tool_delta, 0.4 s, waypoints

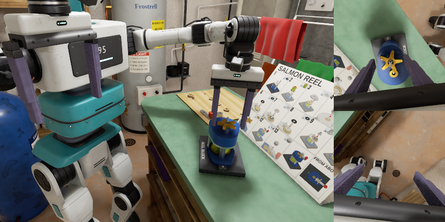R -194 186 397, 0 100 0, -53 0 -85, 128. L 187 317 555, 0 100 0, -98 0 21, 72. Base. Camera 476, 1 45 89, 100 -1 0

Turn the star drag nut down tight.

R500500500 L497501499500500402500 B500500500
